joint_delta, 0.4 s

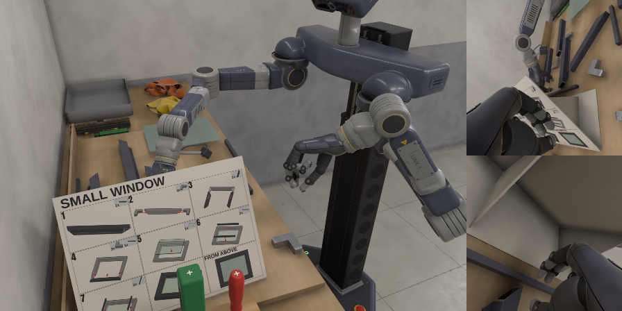R joints 7 89 -93 52 91 -46 -27, 663 50 91, 29 -12 -95, 39 92 0, 29, tips 15 25 124, 23 69 126, 7 69 125, -10 40 66, -22 39 60. L joints 80 70 -39 115 99 -93 -38, 399 299 259, 42 7 -90, -46 87 -15, 5, tips 15 -37 125, 24 -57 125, 6 -57 125, -10 -41 66, -21 -39 59. Torso joints 553. Base. Camera 844 847 749, -39 -76 -51, -89 46 -1

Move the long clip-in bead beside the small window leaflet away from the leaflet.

R428452600323604445155501t500500500i500500500m500500500r500500500l500500500 L500500500501500500501501t500501500i500500499m500500499r500500500l500500500 B500500500
